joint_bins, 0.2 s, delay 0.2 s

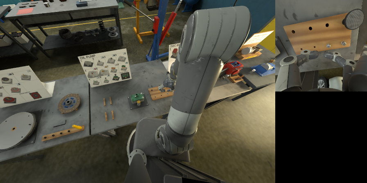R joints -19 21 -26 131 9 36 49, 454 -30 78, 0 1 -100, 18 -98 -1, 15, tips 0 -20 158, 30 124 157, 0 18 160, -30 122 160. Torso joints 758. Base. Head 8 60. Camera 6 166 790, 50 7 -87, 14 -99 0

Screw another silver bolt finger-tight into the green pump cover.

138 131 134 127 132 124 111 24 128 128 128 128 128 128 128 128 128 128 128 128 128 128 128 128 128 128
